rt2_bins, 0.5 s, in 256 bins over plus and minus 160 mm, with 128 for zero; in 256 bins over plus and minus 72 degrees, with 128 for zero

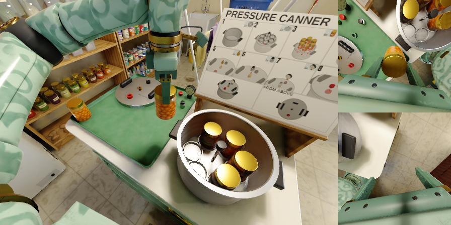R 366 -368 200, 0 1 -100, 42 -91 -1, 110. L 462 142 252, -1 0 -100, -93 -38 1, 62. Base. Head 21 46. Camera 185 29 474, 65 24 -72, 35 -94 0

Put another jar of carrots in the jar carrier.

0 128 128 128 128 128 128 0 113 48 132 128 128 103 134 128 128 128 128 128
